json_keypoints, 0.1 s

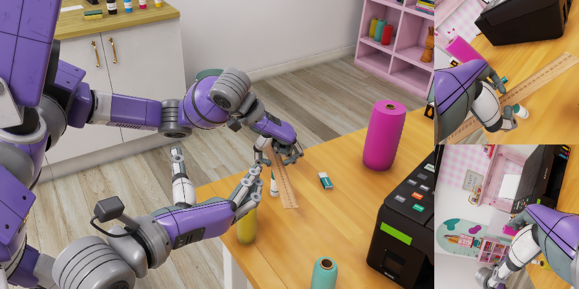R 472 -170 319, 13 98 14, 96 -9 -26, 96, tips 15 -12 123, 21 106 124, 4 106 125, -13 107 122. L 597 114 89, -1 0 -100, -100 -4 1, 15, tips 17 -25 107, 18 -67 108, 6 -45 64, -10 -42 57. Camera 498 -625 674, -4 82 -58, 100 2 -4
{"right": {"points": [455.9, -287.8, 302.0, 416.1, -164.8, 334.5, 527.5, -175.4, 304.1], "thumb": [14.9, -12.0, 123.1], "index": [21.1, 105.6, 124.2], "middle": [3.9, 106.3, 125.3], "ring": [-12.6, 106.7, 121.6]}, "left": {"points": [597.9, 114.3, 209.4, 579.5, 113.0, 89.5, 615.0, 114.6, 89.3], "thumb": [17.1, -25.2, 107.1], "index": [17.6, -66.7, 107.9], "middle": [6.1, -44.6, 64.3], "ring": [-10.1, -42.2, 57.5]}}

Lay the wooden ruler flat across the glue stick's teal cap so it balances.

{"right": {"points": [455.8, -288.0, 301.9, 416.0, -165.0, 334.4, 527.4, -175.6, 304.0]}, "left": {"points": [597.2, 115.7, 204.5, 587.3, 113.1, 84.5, 607.5, 114.0, 84.6], "thumb": [17.0, -28.8, 105.5], "index": [18.3, -61.8, 106.1], "middle": [6.1, -44.7, 64.3], "ring": [-10.1, -41.5, 58.2]}}
